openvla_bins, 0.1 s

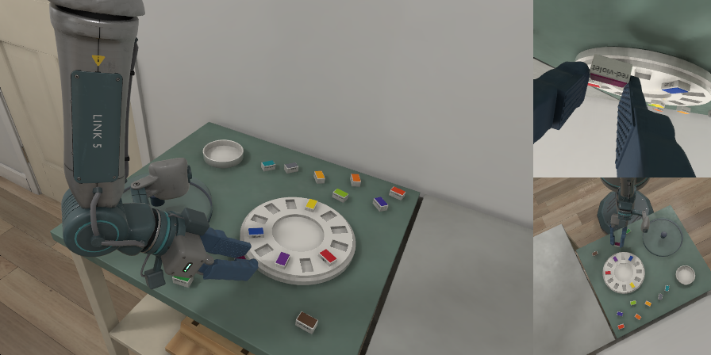R -42 126 654, 72 30 63, -39 -58 72, 29. Base. Camera 1336, 4 -80 -60

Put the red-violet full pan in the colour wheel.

145 124 130 129 136 132 64 128 128 128
